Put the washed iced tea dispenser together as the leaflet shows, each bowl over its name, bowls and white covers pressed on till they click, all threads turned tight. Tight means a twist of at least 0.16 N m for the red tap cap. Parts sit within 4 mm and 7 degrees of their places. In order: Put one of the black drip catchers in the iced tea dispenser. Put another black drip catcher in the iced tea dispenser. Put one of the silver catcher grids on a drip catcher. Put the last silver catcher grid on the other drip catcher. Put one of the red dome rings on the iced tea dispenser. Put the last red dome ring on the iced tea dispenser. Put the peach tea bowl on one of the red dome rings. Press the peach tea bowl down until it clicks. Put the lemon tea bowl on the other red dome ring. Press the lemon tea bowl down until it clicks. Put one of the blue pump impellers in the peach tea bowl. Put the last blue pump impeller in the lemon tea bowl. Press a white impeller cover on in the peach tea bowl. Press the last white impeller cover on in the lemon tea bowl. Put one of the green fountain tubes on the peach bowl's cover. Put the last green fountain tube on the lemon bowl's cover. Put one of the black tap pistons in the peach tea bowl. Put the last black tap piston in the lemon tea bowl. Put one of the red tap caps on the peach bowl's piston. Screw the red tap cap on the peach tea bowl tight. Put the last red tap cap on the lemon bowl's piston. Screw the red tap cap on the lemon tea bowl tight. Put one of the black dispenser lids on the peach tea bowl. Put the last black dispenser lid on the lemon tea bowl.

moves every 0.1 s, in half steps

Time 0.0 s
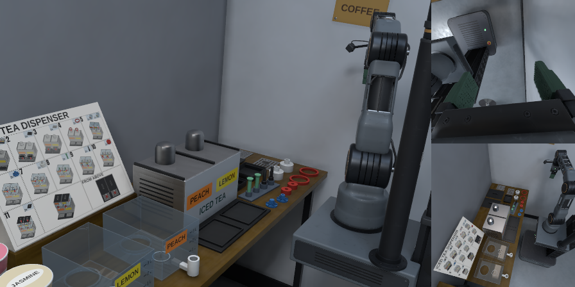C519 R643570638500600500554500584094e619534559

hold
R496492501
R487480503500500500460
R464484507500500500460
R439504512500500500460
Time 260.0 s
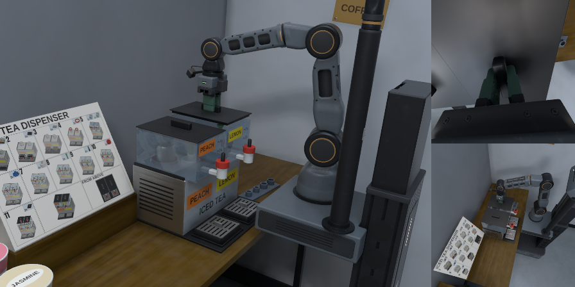C519 R505597615500600500554500584015e583533585

R500528500
R503520500
R500516500
R500510500
hold
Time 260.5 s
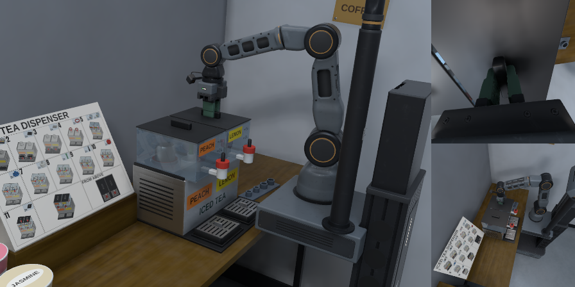C519 R505601615500600500554500584015e582533585

hold
R500504500500500500511
hold
hold
hold
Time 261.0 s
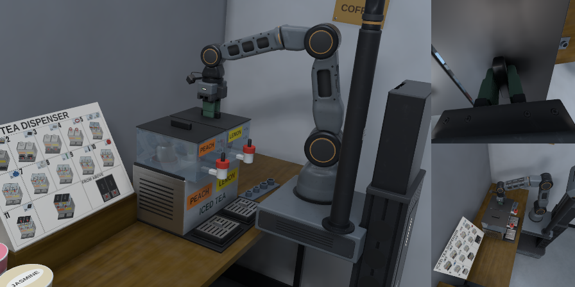C519 R505601615500600500554500584022e582533585

hold
hold
R500492500
R500478500
R503456497500500500540
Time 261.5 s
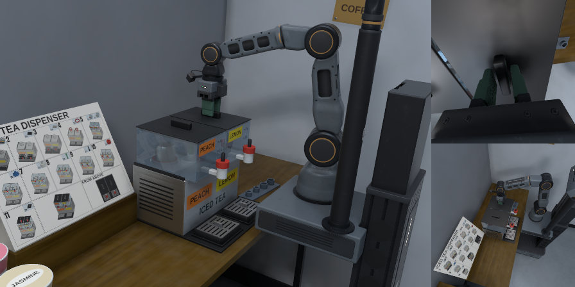C519 R505598614500600500554500584026e582533585

R510436494500500500540
R526424484500500500540
R547422471500500500540
R557430462500500500534
R560444463
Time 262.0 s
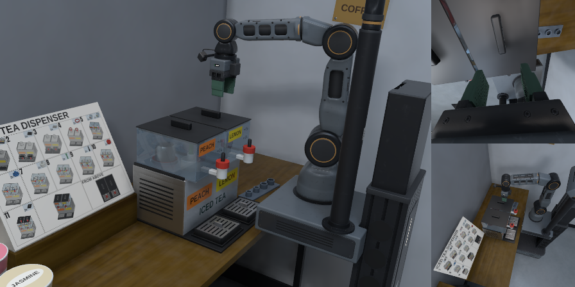C519 R516580608499600500554500584059e594532581

R550464469
R536484478
R520498486
R509502495
hold
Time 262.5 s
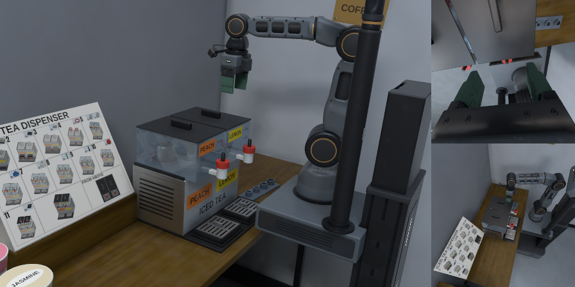C519 R522577604500600500554500584070e603532578

hold
hold
hold
hold
hold
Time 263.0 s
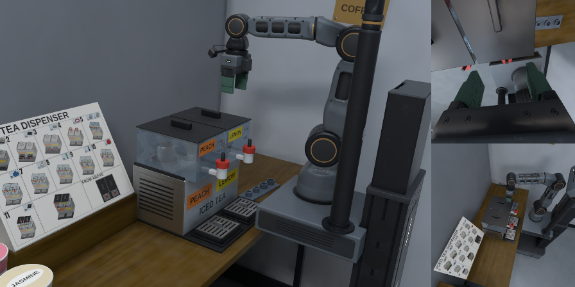C519 R522577604500600500554500584070e603532578

hold
hold
hold
hold
hold
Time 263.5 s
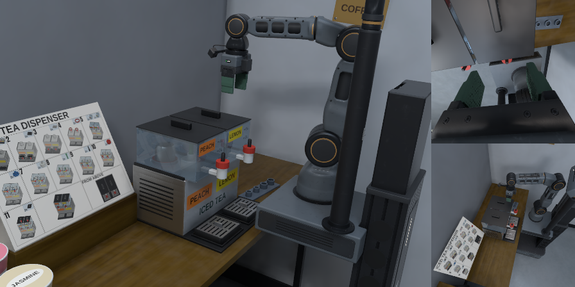C519 R522577604500600500554500584070e603532578

hold
hold
hold
hold
hold
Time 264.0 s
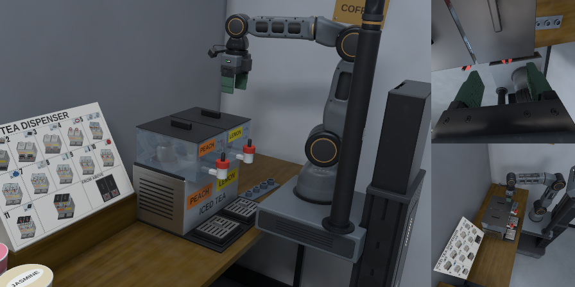C519 R522577604500600500554500584070e603532578

done
